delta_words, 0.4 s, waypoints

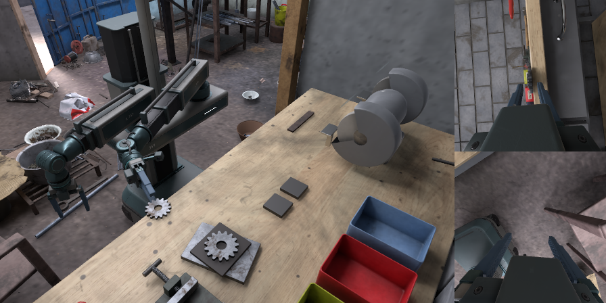R -563 903 765, 0 100 0, -94 0 -33, 80. L -212 663 611, 51 0 -86, 0 100 0, 30. Camera 1568, 0 63 77, 100 0 0

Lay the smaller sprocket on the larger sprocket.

R up 1 L right 8 near 14 tipaway 0 close 8
